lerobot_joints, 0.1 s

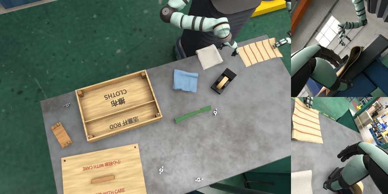R joints 19 57 -19 128 86 -84 29, 387 -211 1003, 0 0 -100, 71 71 0, 60, tips 13 3 105, 18 76 105, 4 76 105. L joints 17 22 -2 53 153 -116 -73, 390 190 847, 6 -82 -56, -4 56 -83, 43, tips 13 -11 105, 18 -67 105, 3 -67 105. Torso joints 339. Base. Camera 842 -850 2091, -29 10 -95, 31 95 1
{"right_j1.pos": 19.2, "right_j2.pos": 57.2, "right_j3.pos": -19.5, "right_j4.pos": 127.7, "right_j5.pos": 85.7, "right_j6.pos": -83.6, "right_j7.pos": 28.6, "right_grip.pos": 74, "right_thumb_x.pos": 12.7, "right_thumb_y.pos": 3.3, "right_thumb_z.pos": 104.6, "right_index_x.pos": 17.7, "right_index_y.pos": 75.8, "right_index_z.pos": 105.4, "right_middle_x.pos": 3.8, "right_middle_y.pos": 75.5, "right_middle_z.pos": 105.2, "left_j1.pos": 17.2, "left_j2.pos": 21.7, "left_j3.pos": -1.7, "left_j4.pos": 52.8, "left_j5.pos": 153.4, "left_j6.pos": -115.7, "left_j7.pos": -72.7, "left_grip.pos": 54, "left_thumb_x.pos": 12.8, "left_thumb_y.pos": -10.7, "left_thumb_z.pos": 104.5, "left_index_x.pos": 17.8, "left_index_y.pos": -66.8, "left_index_z.pos": 105.4, "left_middle_x.pos": 3.4, "left_middle_y.pos": -66.7, "left_middle_z.pos": 105.0, "t1.pos": 338.7, "forward.pos": 0.0, "left.pos": 0.0, "turn_left.pos": 0.0}

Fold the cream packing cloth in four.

{"right_j1.pos": 19.3, "right_j2.pos": 57.2, "right_j3.pos": -19.5, "right_j4.pos": 127.7, "right_j5.pos": 85.7, "right_j6.pos": -83.6, "right_j7.pos": 28.6, "right_grip.pos": 74, "right_thumb_x.pos": 12.8, "right_thumb_y.pos": 3.3, "right_thumb_z.pos": 104.6, "right_index_x.pos": 17.8, "right_index_y.pos": 75.3, "right_index_z.pos": 105.4, "right_middle_x.pos": 3.9, "right_middle_y.pos": 75.5, "right_middle_z.pos": 105.2, "left_j1.pos": 17.0, "left_j2.pos": 21.9, "left_j3.pos": -1.7, "left_j4.pos": 53.4, "left_j5.pos": 153.6, "left_j6.pos": -115.6, "left_j7.pos": -72.2, "left_grip.pos": 44, "left_thumb_x.pos": 12.8, "left_thumb_y.pos": -14.7, "left_thumb_z.pos": 104.5, "left_index_x.pos": 17.9, "left_index_y.pos": -61.8, "left_index_z.pos": 105.4, "left_middle_x.pos": 3.4, "left_middle_y.pos": -61.7, "left_middle_z.pos": 105.0, "t1.pos": 338.7, "forward.pos": -0.1, "left.pos": 0.0, "turn_left.pos": 0.0}
